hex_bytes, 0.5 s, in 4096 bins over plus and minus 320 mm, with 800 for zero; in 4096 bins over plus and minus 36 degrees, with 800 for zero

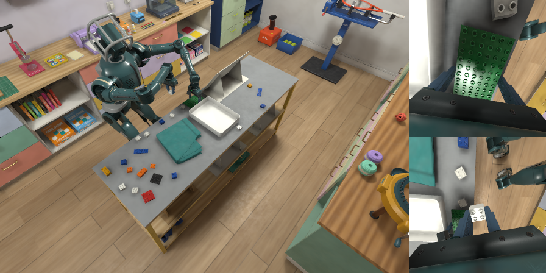R -241 1145 1289, 1 100 1, -90 1 44, 30. L -72 1297 1364, -1 100 0, -73 -1 68, 94. Base. Camera 2114, 1 80 60, 100 -1 0

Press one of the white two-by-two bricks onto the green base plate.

800800800800800800CC080080080D80080080037D800800800
